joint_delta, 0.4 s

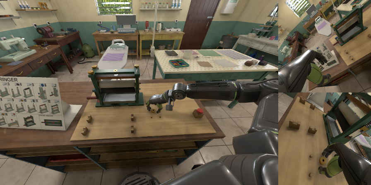R joints 103 70 -122 119 80 -34 6, 427 -236 32, 0 0 -100, 72 70 0, 40, tips 15 19 125, 24 74 126, 6 75 125, -10 40 66, -22 39 59. L joints 131 82 -84 118 103 -94 26, 353 330 340, 0 0 -100, -97 26 0, 40, tips 14 -20 124, 24 -74 126, 7 -75 125, -10 -40 66, -22 -40 59. Torso joints 430. Base. Head -18 42. Camera 101 -26 526, 70 -24 -67, -32 -95 0

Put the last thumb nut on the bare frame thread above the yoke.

R496498499498495504503489t500506500i500495500m500497500r500500500l500500500 L500500500500500500500501t500500500i500500500m500500500r500500500l500500499 B500500500
